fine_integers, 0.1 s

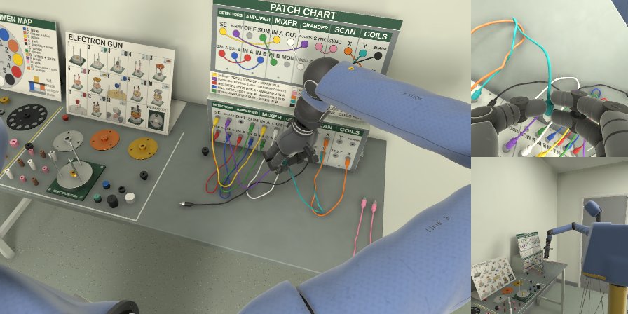R 743 -243 998, 11 17 -98, -63 77 7, 5, tips 0 -16 159, 15 10 160, -15 13 161. Base. Camera 24 -310 1843, 63 19 -75, 29 -96 0
74342,-24311,99849,-9885,28080,1919,473,0,-1550,15896,1517,1033,15955,-1517,1313,16098,0,0,0

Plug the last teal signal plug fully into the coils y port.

77430,-28928,99977,-6081,29044,1556,0,0,-1084,15662,1517,772,15786,-1517,847,15852,-2,-4,3
